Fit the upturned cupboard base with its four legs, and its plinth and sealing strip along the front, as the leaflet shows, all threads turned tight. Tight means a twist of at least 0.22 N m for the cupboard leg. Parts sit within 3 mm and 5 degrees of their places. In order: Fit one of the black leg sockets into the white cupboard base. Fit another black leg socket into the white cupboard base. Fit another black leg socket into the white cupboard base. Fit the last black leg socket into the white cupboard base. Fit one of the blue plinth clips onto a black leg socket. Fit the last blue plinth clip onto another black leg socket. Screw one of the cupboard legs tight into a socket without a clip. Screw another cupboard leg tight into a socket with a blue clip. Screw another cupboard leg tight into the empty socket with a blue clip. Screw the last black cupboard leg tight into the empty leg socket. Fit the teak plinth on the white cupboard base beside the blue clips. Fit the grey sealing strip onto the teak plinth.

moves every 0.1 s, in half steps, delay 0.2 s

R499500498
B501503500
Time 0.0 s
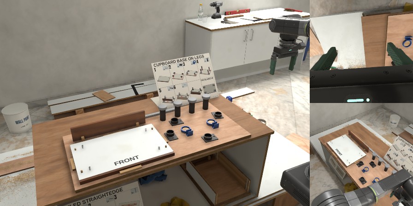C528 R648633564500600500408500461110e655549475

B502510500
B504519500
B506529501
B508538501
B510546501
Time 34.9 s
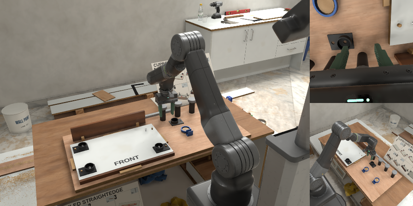C528 R509694571500600499406499466056e526577500

R526516511
R510510504
R502502499
hold
hold
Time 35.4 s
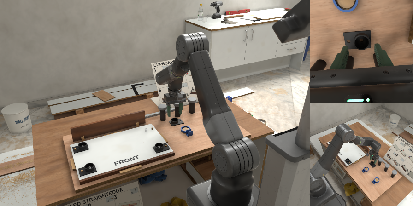C528 R518697575500600500406500467056e531579505

hold
hold
hold
R499498496
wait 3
R502518499
R502538499
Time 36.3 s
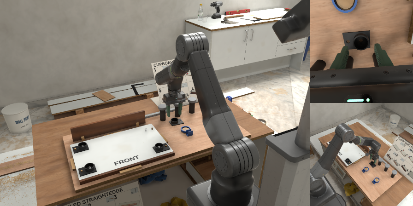C528 R518697575500600500406500467056e530579505

R499544498
R499536498
R501520497
hold
hold
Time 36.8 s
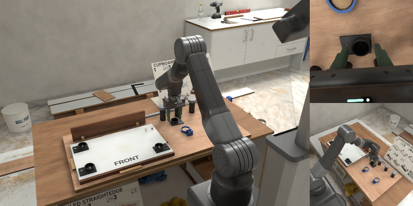C528 R518705575500600500406500467056e529583508

R499498498500500500476
hold
hold
hold
hold
hold
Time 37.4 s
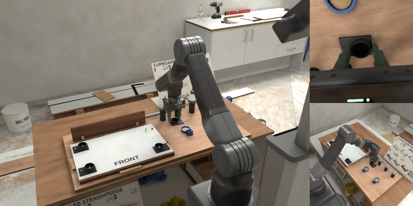C528 R518706575500600500406500467041e529584509

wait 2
R501482497
R499466496
R485452489
R465448477
R441454461500498500500
R421468448500494500500
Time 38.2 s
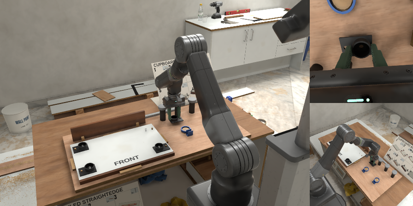C528 R516700574500600500406500467041e529580505

R409484440500494500500
R408492438500494500500
R415498444
R423500449498496501500
R435502457498494501500
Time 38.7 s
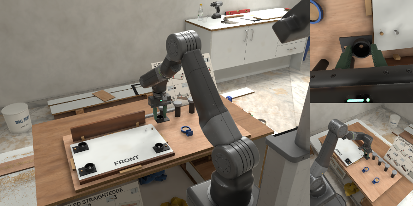C528 R498693562500600500407500463041e520575494

R449504464
R469510478
R485514489
R496508495
hold
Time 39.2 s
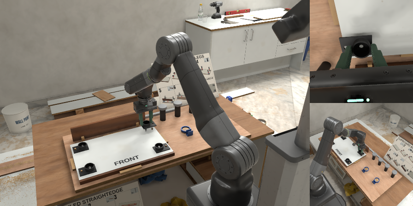C528 R479695551501600500408500460041e512575489

R502498499
hold
hold
hold
R504498499
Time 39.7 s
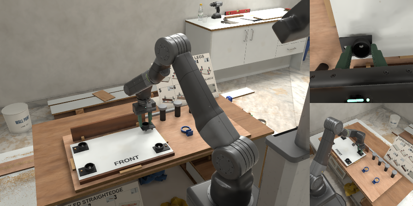C528 R479696550500600500408500460041e512576489

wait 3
R502500499
R502504499
R502508499
R502510499
R501510497
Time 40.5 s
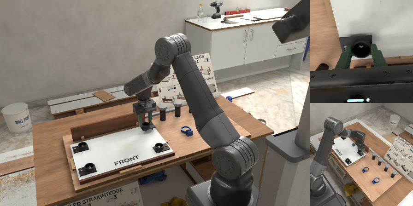C528 R479696550500600500408500460041e512576489

R501510497
R502510499
R502510499
R502510499
R502510499
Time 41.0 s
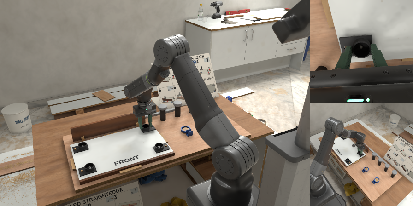C528 R479700550500600500408500460041e511578490

R502506499
R501502497
hold
hold
R502500499
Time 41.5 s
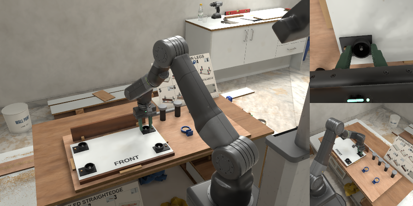C528 R479702550500600500408500460041e510579491

R502500499500500500515
hold
hold
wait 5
R504482499
R509466501
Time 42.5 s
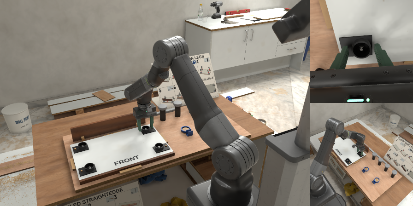C528 R479702550500600500408500460056e510579491

R535462505
R564470513500504500500
R590478520500510500500
R606486522500514500500
R616490525500518500500
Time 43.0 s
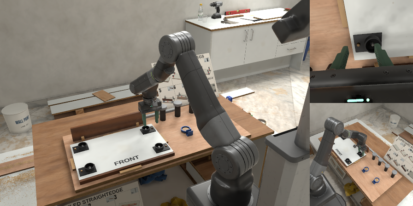C528 R488695552500600500408500462056e515574490

R617494524500522500503
R617496524502522499500
R616498525502522499505
R616498525499524498500
R616498525499524498500
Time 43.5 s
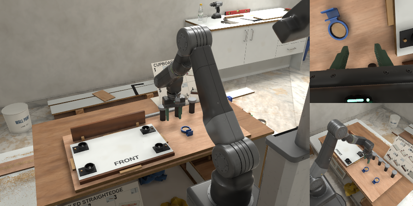C528 R519693559500600500402500479059e531570494

R616500525500522500500
R615502523502522499503
R609502523502522499500
R596504519499522498500
R580508515499518498500
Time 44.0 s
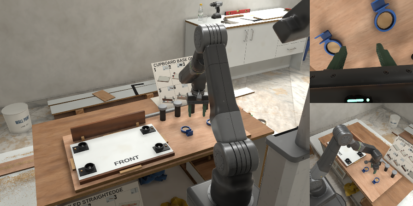C528 R550694566500600500400500501064e546570499

R564510513502512499500
R544512508502508499500
R524516501
R508512499
hold
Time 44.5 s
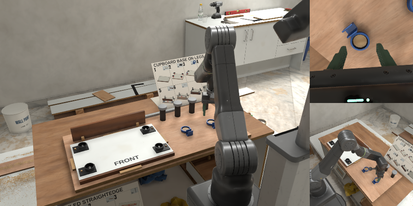C528 R568697570500600500401500514064e556573504

hold
hold
R499498498
R497498499
hold
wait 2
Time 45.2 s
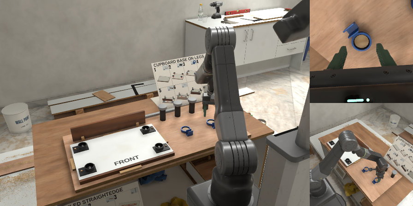C528 R568698571500600500401500514064e556574505

R499510498500502500500
R499522498
R499532498
R499536496
R499532496
R499524498
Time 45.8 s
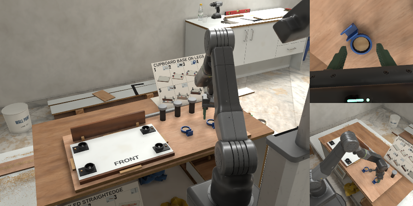C528 R568703571500600500401500515064e556576508

hold
R501502497
R501498497500500500479
R499498498
hold
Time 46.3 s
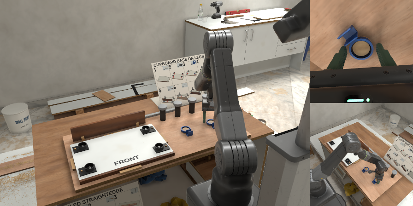C528 R568708570500600500401500515064e556579511

hold
hold
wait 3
R499482496
R495464493
R477452479
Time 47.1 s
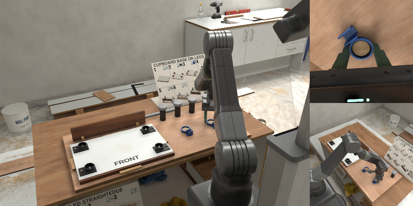C528 R568708571500600500401500515051e556579511

R455452462
R432458443
R416470430
R407482423
R406488422
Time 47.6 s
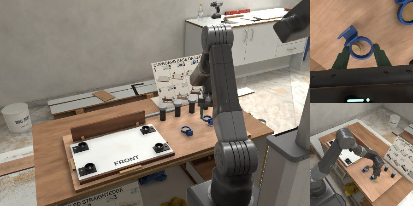C528 R559697563500600500401500515051e552570501

R406494422
R406496422
R406498422
R406500422
R406500422
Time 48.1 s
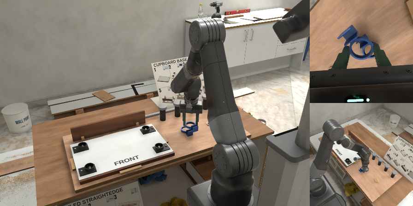C528 R537694545501600500401501515051e539562486

R406500422
R410500426
R419500433
R432502443
R447504454
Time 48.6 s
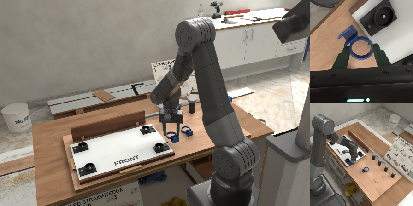C528 R509694522501600500401501515051e528559473

R466510470
R481514484
hold
R499502498
hold
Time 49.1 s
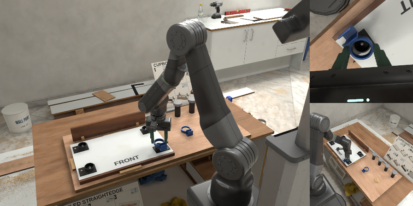C528 R496697511500600500401500515051e521560468

hold
hold
hold
R504498500
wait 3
R502502499
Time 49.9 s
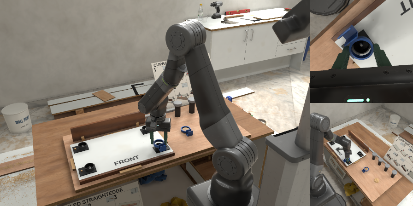C528 R496697511500600500401500514051e521560468

R503506501
R503508501500502500500
R502508499
R502508499
R502510499
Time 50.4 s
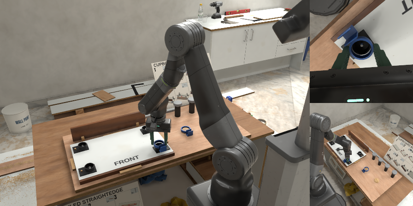C528 R496698512500600500401500515051e520561469

R502510499
R502508499
R500508500
R501508497
R501508497
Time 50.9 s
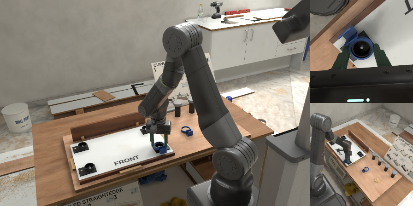C528 R496701512500600500401500515051e519562471

R502508499
R502506499
hold
R502498499
hold
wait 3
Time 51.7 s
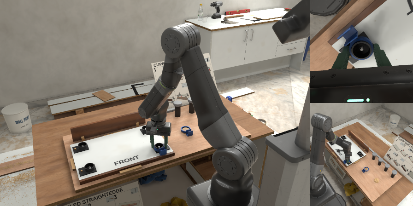C528 R496703512500600500401500515051e517563472

hold
R502500499500500500513
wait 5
R502482499
R506464504
R522458523
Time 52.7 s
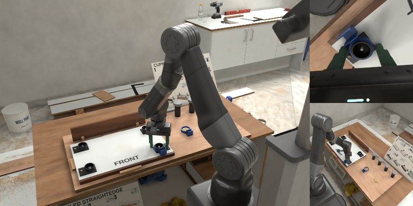C528 R496703512500600500401500515064e517564472

R543462547
R561472570
R573482585500498500500
R580492593
R580498593
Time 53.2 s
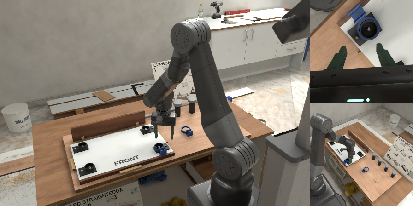C528 R504694521500600500401500515064e526560473

R576502588
R569504580
R557508567
R545510553
R531516533
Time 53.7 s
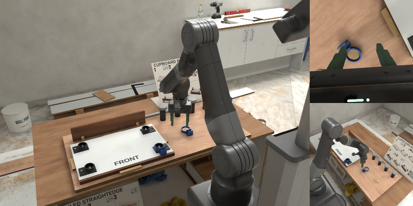C528 R524694545500600499401500515064e535564487

R517518517502498499500
R507512506
hold
hold
hold
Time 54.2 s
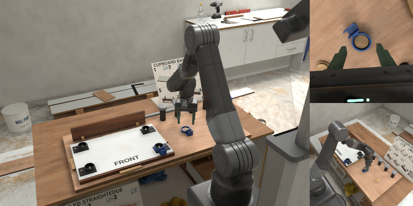C528 R532698554500600500401500514064e538568494

hold
hold
hold
R499498498
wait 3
R499510498
R500524500500502500500
R502534499
R502536499
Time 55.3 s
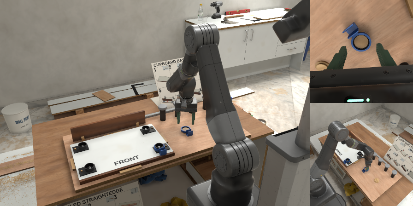C528 R531698554500600500401500514064e537569495

R501532497
R499524498
R499512498
hold
hold
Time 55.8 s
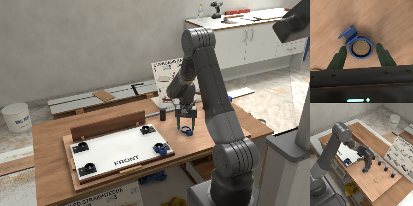C528 R531707554500600500401500514064e535573500

R501498497500500500479
hold
R500498500
R500498500
hold
hold
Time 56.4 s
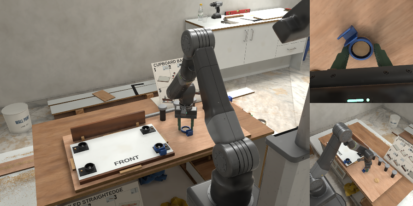C528 R531708554500600500401500514051e535574500

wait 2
R499482498
R495464493
R475452480
R452452466
R427460447
R410472437
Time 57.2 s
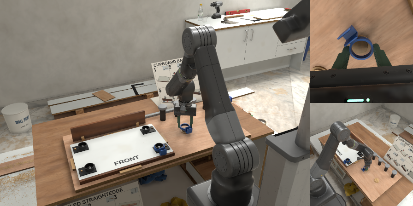C528 R529701553500600500401500515051e535570496

R401482432
R400490428
R400494428
R400498428
R398498429
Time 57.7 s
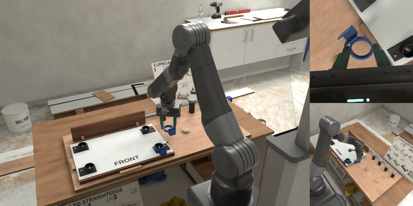C528 R505695537501600500401501515051e526564481

R399498431
R401500430
R401500430
R400498428
R400498428
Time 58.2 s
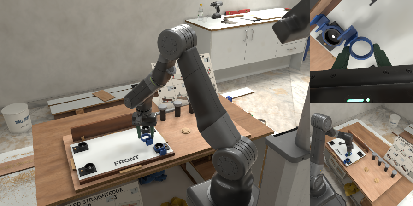C528 R478694518501600500401501515051e513565470

R401498430
R400500433
R399500431
R401500430
R408498433
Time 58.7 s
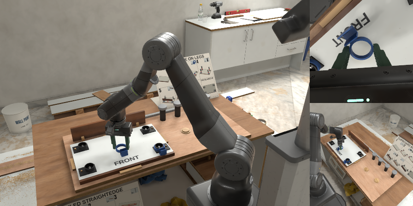C528 R450695499501600500401501515051e500569459

R416500441
R428500449
R442502459
R464508474
R481514486
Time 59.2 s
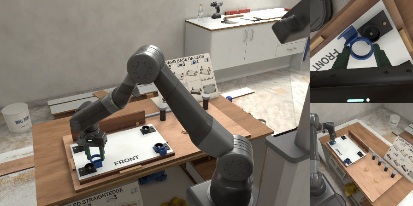C528 R426695482501600500401501515051e489576450

hold
hold
hold
R502498499
hold
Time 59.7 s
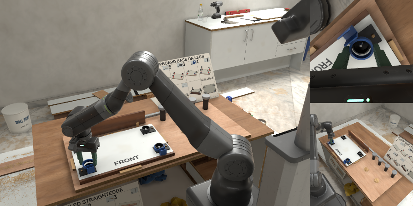C528 R420697478500600500401501515051e485579449

hold
R504498500
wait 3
R502500499
R502506499500502500500
R503510501
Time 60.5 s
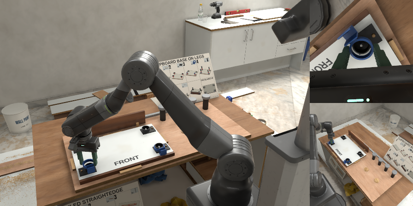C528 R420697478500600500401500515051e485579449

R503510501
R502510499
R504510499
R504510499
R502508499
